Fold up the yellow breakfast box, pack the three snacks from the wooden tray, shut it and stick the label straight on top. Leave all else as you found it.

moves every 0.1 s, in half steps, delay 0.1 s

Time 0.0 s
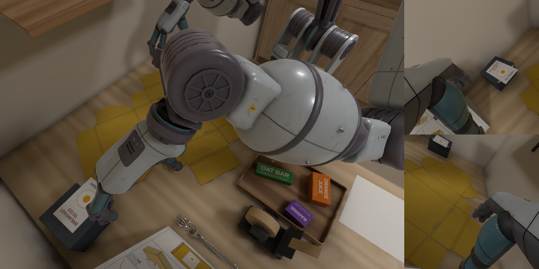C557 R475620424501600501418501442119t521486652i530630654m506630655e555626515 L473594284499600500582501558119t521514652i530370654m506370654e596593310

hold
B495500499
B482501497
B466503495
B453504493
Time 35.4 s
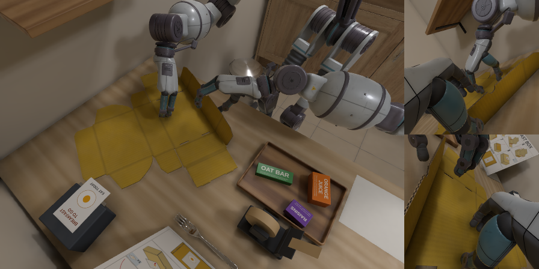C557 R468645378475597495512498401061t520519652i528600654m506598654e521622503 L508632368445584499584555502062t521483653i530401655m506401654e667611329

R496504499500500500500
hold
hold
hold
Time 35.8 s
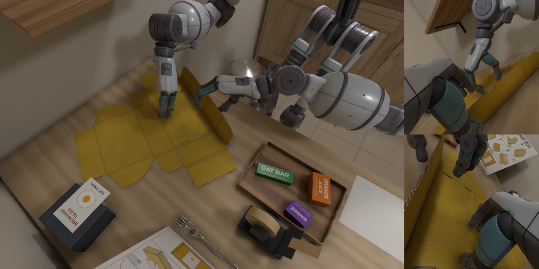C557 R467645378475597495511498401061t522518653i530599655m506598654e521622504 L507632367445584499584555502062t521483653i530401655m506401654e667611329

hold
R500500500500500500500
hold
hold
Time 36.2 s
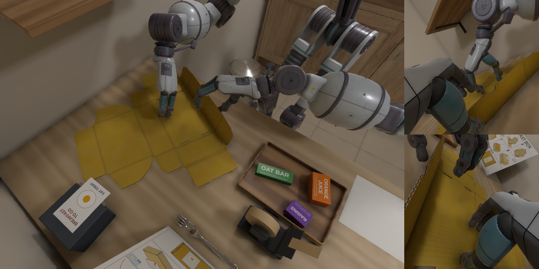C557 R467645378475597495511498401061t522518653i530599655m506598654e521622504 L507632367445584499584555502062t521483653i530401655m506401654e667611329

hold
hold
L518482498
Rt500499500i500501500m500501500 L536462488
Rt500498500i500502500m500502500 L549446452496500499500
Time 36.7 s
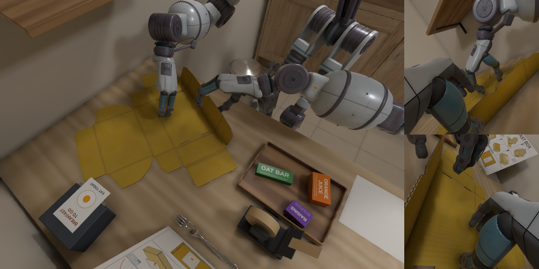C557 R467645378475597495511498401061t522518653i530599655m506598654e521622504 L509629367445584499584555502062t521483653i530401655m506401654e668610328

Rt500497500m500502500 L545442412495502496500
Rm500502500 L501450392494504494500
R500502500i500501500 L447466389494504494500
R499498502505498498500 L403484403494502494500e412456443
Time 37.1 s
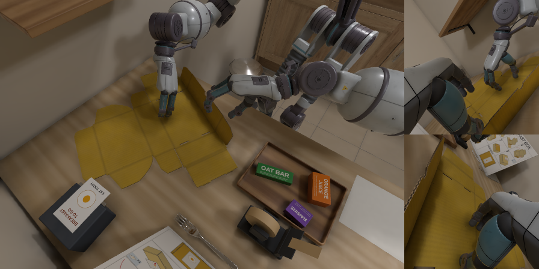C557 R468644378475597495511498401065t522515653i530600655m506601654e521622504 L514618350447585496585553499062t521483653i530401655m506401654e674594315

R505490508504496499500 L384494415494502494500
R538486518500494513500 L379498424494502494500
R571492528497490526500 L377500428492502493500
R586498531496488528500 L376502438491504495500
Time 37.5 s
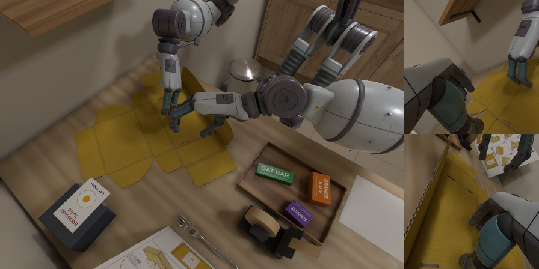C557 R472643380470595495515500401066t522515653i530601655m506601654e521622506 L490617332451587493587548495062t521483653i530401655m506401654e654587305

R575504527496490524500 L370508447493504495500
R545516516 L364520459493502495500e368486505
R515522505499498504500 L359528472491502495500
R500522500 L360534487491502495500
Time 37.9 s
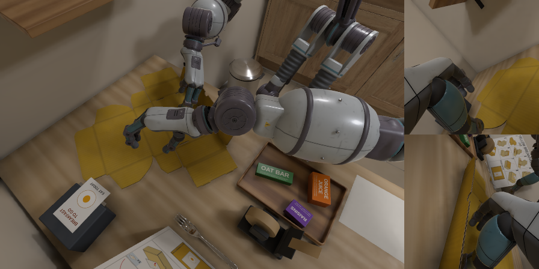C557 R484643385457590491520500402066t522515653i530601655m506601654e529625517 L464619321455589490589545491062t521483653i530401655m506401654e627583304

R498522499 L361540503491502495500
R499524502 L362544516493502495500
R497530501 L363548520491502495500
R497530501 L362550522491502495500
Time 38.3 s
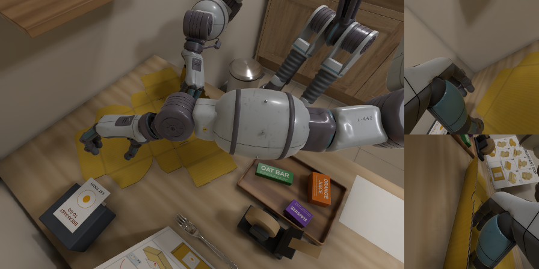C557 R485645385457589489521498402066t522515653i528600654m506601654e531625518 L435626321458590487591540487062t521483653i530401655m506401654e598580311

L364552523491502495500
Ri503503501 L382546519493502495500e369464586
Rt501500501 L403538516494502498500e386462584
Ri504503501 L415530512494502498500e396466594
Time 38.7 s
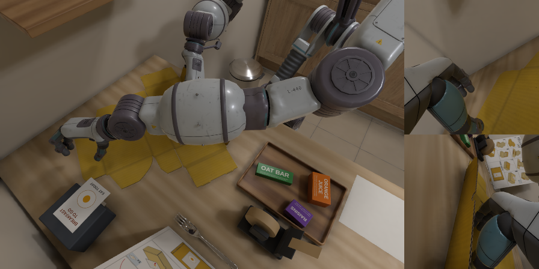C557 R485645385457589489520497402066t521515653i528600654m506601654e531626519 L410635324461591483592536484062t521483653i530401655m506401654e569574328

Rt501500501i504503501 L438524512
L468516507
Ri505504501 L489512500
Rt502499500i505503501 L496506499
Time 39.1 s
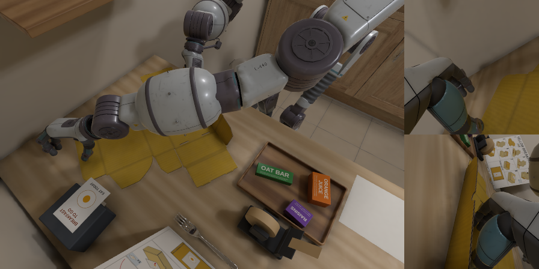C557 R485645385457589489520498402065t521516653i528600654m506601654e531626519 L400638326462591481592535482062t521483653i530401655m506401654e553569342

Ri506504501
hold
hold
L496506501
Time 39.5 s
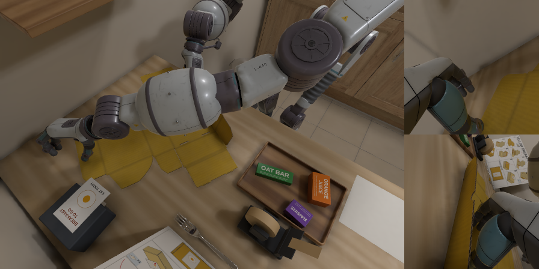C557 R485645385457589489520497402065t522515653i529600655m506601654e531626519 L400638326462590481592535482062t521483653i530401655m506401654e553569343

Rt501499500i506505501
hold
hold
Rt500499500
Lt508496501i500494500m500498500
